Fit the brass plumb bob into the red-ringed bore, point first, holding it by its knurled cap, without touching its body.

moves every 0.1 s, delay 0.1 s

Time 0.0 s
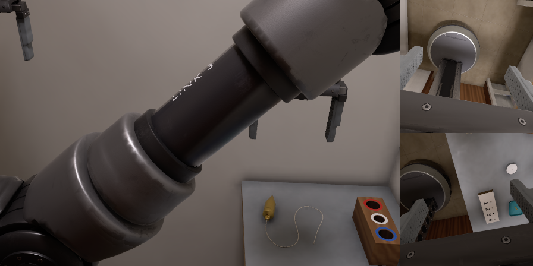C531 R538595401500600500600500496110e536520338 L412575430500600500600500497110e360504383

hold
R500501502500497500500
R500502504499493500495e491491506
R500505510498484500500e487488513
R500508516498474499494
R500512522497464499500
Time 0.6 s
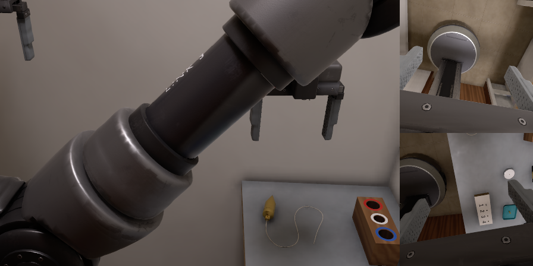C531 R538597404500600498599500516099e533516343 L412575430500600500600500496110e360504383

R502517525497457499493e494501534
R503520525496454498500e497506534
R503523525497452497493e502512532
R503524524498452497500e502513528
R502527523498452497493e505515524
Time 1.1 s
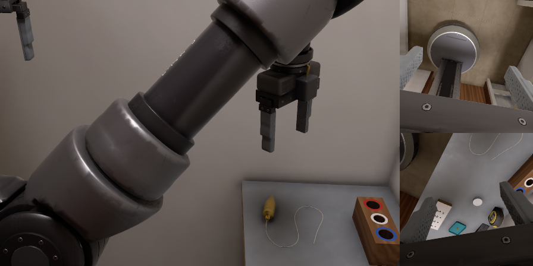C531 R539606415506600494566500575085e531518357 L412575430500600500600500497110e360504383

R502529521499452496500e506517521
R502531521499452495493e505515518
R502534520500452495500
R502535519501453496494
R501537518501453496500
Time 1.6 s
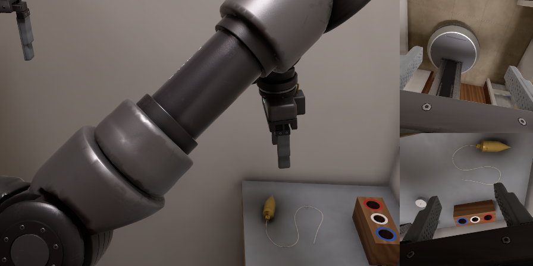C531 R540621426515599501491501600065e532525367 L412575430500600500600500497110e360504383

R501540518502452496496
R500543516503452496500
R500545515504452497500
R500543513504455498500
R499541510504459498500
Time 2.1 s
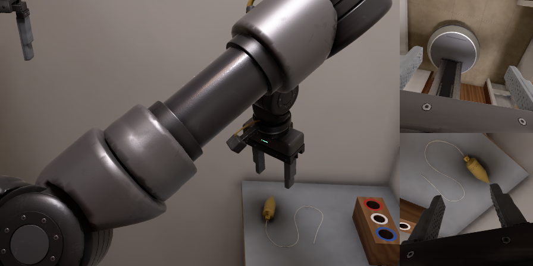C531 R540643435513597518418500557061e538537373 L412575430500600500600500497110e360504383

R499533507503468499500
R499523504502478499500
R499511503502488500500
R499504501
hold
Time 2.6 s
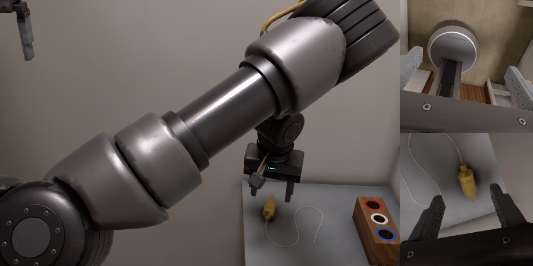C531 R540654437507597525403500525061e542544374 L412575430500600500600500497110e360504383

hold
hold
R499508497500500500475
R498516493
R497524489
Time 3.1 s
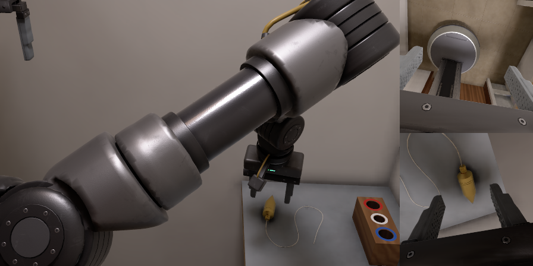C531 R540656436507597525403500525057e542544374 L412575430500600500600500497110e360504383

R497526489500500500473
R497525491
R498521495
R499514498
R500509500
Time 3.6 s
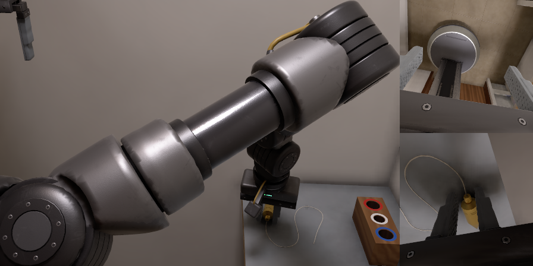C531 R539668432507597525403500525023e544552376 L412575430500600500600500497110e360504383

hold
hold
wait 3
R499500500500500500477
hold
hold
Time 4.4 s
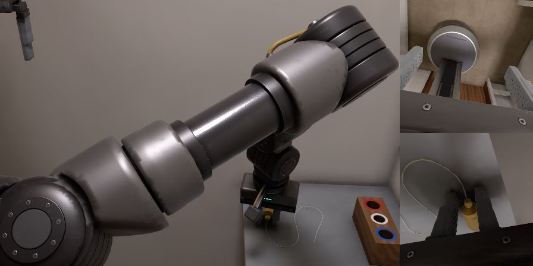C531 R539669432507597525403500525023e544553376 L412575430500600500600500497110e360504383

hold
hold
hold
R500497500
R500493500500501500500
R500486500499501500500
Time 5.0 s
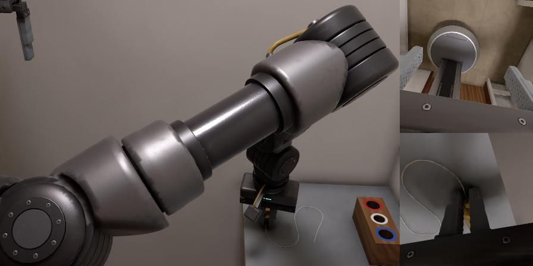C531 R539668432506597525403500525009e544553376 L412575430500600500600500497110e360504383

R499479499497501500500
R499471499494500501500
R499466499491500502500
R500463497486498504500
R501461492481494505500
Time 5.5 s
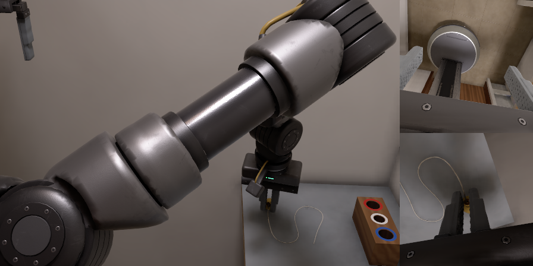C531 R539655431504599513403500526010e540543376 L412575430500600500600500497110e360504383

R505458488481488504500
R512458484486481502500e484477501
R519460481490474500500e491481494
R527464479491468499500e495486493
R533470482490463498500e495493499
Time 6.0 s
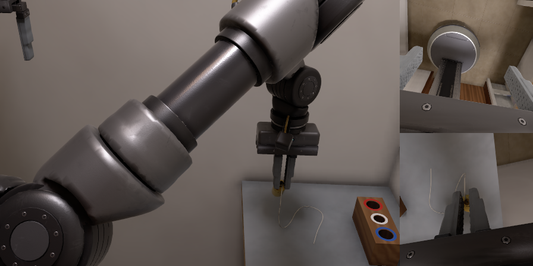C531 R544637425501600491400501497009e533534377 L412575430500600500600500497110e360504383

R538477487490460497500e497501506
R541484495489458496500e496506512
R542489502490457494500e495508516
R542493506491457493500e496509516
R541496509492459492500e495506512
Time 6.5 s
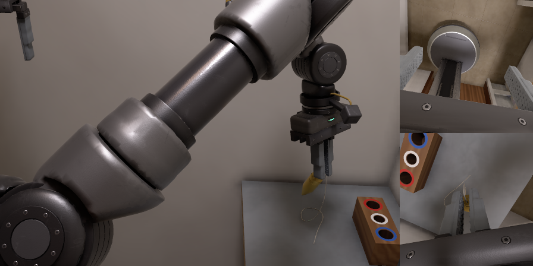C531 R563628422517597480424500435009e531534380 L412575430500600500600500497110e360504383

R537498510494464492500e496503508
R532499510496468493500
R525498509497475494500
R518498507498482495500
R510499504499490497500
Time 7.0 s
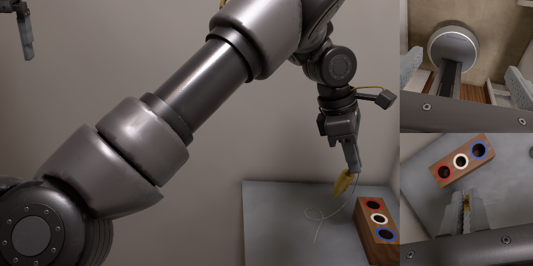C531 R579628426537592487468499405009e529535384 L412575430500600500600500497110e360504383

R504499501500495499500
hold
hold
hold
hold
